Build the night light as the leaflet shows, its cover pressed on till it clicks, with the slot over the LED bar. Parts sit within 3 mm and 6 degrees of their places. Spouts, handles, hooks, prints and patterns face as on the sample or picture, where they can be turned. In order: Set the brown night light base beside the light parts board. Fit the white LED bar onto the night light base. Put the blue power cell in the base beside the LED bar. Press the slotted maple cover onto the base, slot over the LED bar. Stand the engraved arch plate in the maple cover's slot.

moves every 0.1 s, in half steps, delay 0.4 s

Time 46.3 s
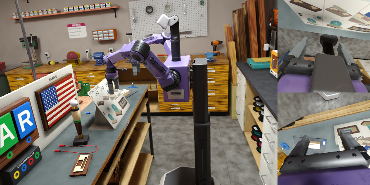C519 R486617713500600500475500403094e551559766 L448623629500600500525500597094e498550565

hold
B500500503
B500500509
B500500519
L500500497 B500500530
R500500497 B500500540
B500500548
R500500497 B500500556
R500500497 L501500498 B500500563
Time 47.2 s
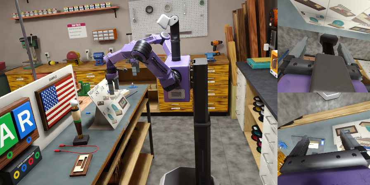C519 R484617711500600500479500402094e548559766 L448623626500600500521500598094e500550563

B500500570
B500500575
B500500580
B500500583
L501498498 B500500585
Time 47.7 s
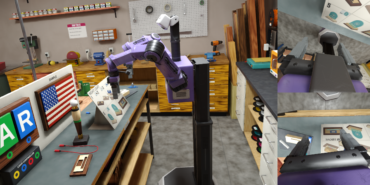C519 R473617692500600500498500400094e528559760 L455623602500600500502500600094e516550552

B500500585
B500500585
B500500584
B500500581
B500500577
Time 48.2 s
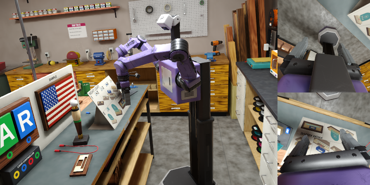C519 R464617662500600500527500404094e497559743 L473623571500600500473500596094e546550541

B500500572
B500500566
B500500559
L499500502 B500500551
B500500542
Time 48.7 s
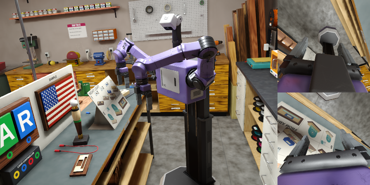C519 R464617631500600500554500416094e472559718 L499623546500600500446500584094e578550538

B500500533
L498500503 B500500524
R498500503 B500500514
B502500507
B512500513
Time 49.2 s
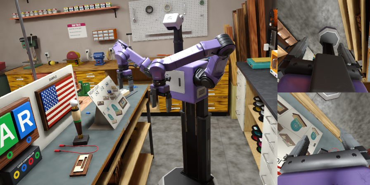C519 R469617612500600500569500427094e460559697 L520623535500600500431500573094e600550543

R499500502 L497500500 B527501529
R496502492 L496502492 B542502547
B553503558
L498506486 B559503563
B560503564
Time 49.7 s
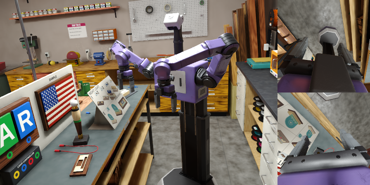C519 R470617606500600499573500431094e456559689 L525623532500600499427500569094e605550543

B555503561
B546502552
B533501536
B517501518
hold
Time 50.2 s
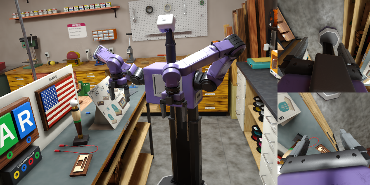C519 R463617561500600500586500448094e434559645 L532624501500600500414500552094e608550532

R502496514 L499496512
L500496510
hold
R498502493
hold
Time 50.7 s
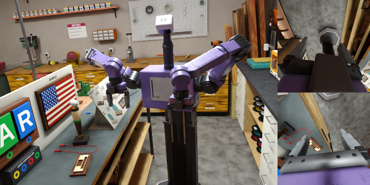C519 R463617543500600500590500456094e425559618 L538624489500600500410500544094e611550526

hold
hold
hold
hold
hold
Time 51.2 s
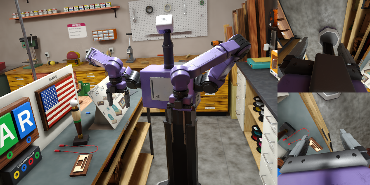C519 R463617544500600500590500456094e425559619 L538624490500600500410500544094e611550527

R489510491500506500469 B500500500
R477518484500516500500
R463528476500536500500
R455534470500554500500
R450538466500570500500e503500487
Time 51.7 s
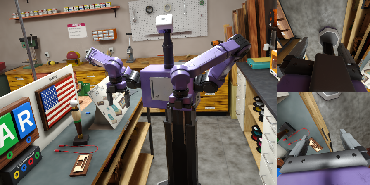C519 R463617544500600500590500456093e425559619 L538623490500600500410500544094e611550526

R450538466500576500500e502500484
R450538466499578502500e505498481
R450538466499578502500e507494478
R449540465499578502500e510494475
R449540465500578500500e512494471
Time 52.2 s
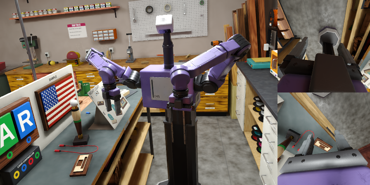C519 R455624539500600500568500427063e425559617 L538623490500600500410500544094e611550527

R449540465500578500500e512496469
R449540465500578500500e513496467
R449538465499578502500e513498464
R447538467499578502500e514500463
R450540466499578502500e514502460
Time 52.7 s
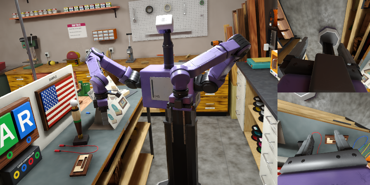C519 R443633531500600500514500401063e427559611 L538623490500600500410500544094e611550527

R450540466499578502500e513506457
R449540465499578502500e513510454
R449540465500578500500e522506449
R450540466500578500500e540498440
R450540466499578502500e551496431
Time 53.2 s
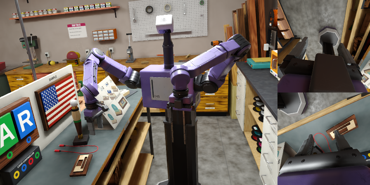C519 R431642523500600501454501411063e430558603 L538623490500600500410500544094e611550527

R450542466499578502500e558504426
R450542466499578502500e555516423
R452548467499574502500e547530427
R455552470499564502500e536540434
R467552477499542502500e525540448
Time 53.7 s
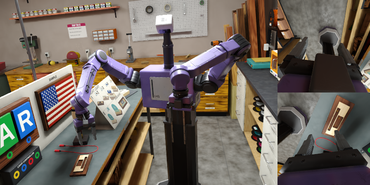C519 R420651516500600501411501454063e436559590 L538623490500600500410500544094e611550527

R480542487499520502500e517532462
R492526494e510518480
Re505508491
hold
hold
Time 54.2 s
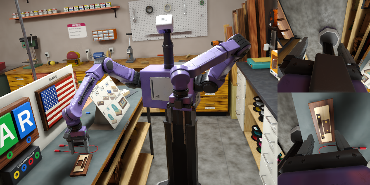C519 R410662509500600501400500501063e445566574 L538623490500600500410500544094e611550527

hold
R501514498e505508491
R502532497e512518481
R502550497e515528474
R500556497e514532473
R498550499e508528481
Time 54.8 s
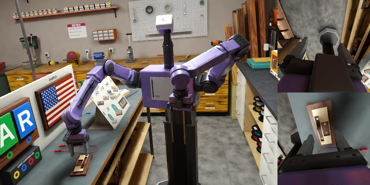C519 R410665509500600500400500502063e447569572 L538623490500600500410500544094e611550527

R500538500e503522487
R499520502
R500508500
hold
hold
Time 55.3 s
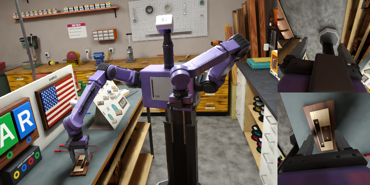C519 R410674508500600500400500502063e449574567 L538623490500600500410500544094e611549527

R502500501500500500460
R502500501500500500460
R500498500500500500460
R500498500498500499490
R500498500498500499490
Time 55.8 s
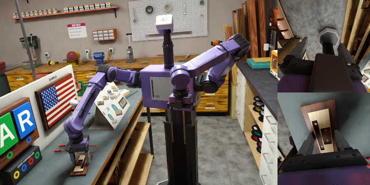C519 R410677508500600500400500502063e449576566 L538623490500600500410500544094e611550527

R500500500500500500490
R500500500
hold
hold
hold
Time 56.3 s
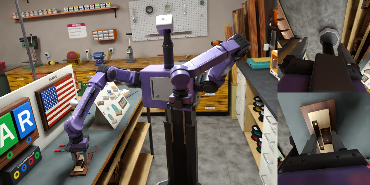C519 R410677508500600500400500502046e449576566 L538623490500600500410500544094e611550527

hold
R500482500
R502462501
R502430504
R505404509
R507382513
R510372520e535430533
